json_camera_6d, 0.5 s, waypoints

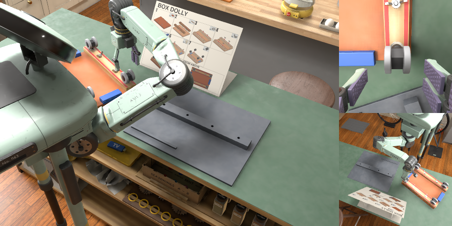R -174 -201 1439, -1 72 69, 80 -41 44, 73. Base. Camera 1894, 2 -72 -69
{"arm": {"position": [-0.174, -0.201, 1.439], "rotation": [-0.597, -0.558, 0.576, 0.802, -0.408, 0.436], "gripper": 0.073}, "base": [0.000, 0.000, 0.000]}

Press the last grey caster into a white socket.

{"arm": {"position": [-0.175, -0.251, 1.379], "rotation": [-0.597, -0.567, 0.567, 0.802, -0.401, 0.443], "gripper": 0.096}, "base": [0.000, 0.000, 0.000]}
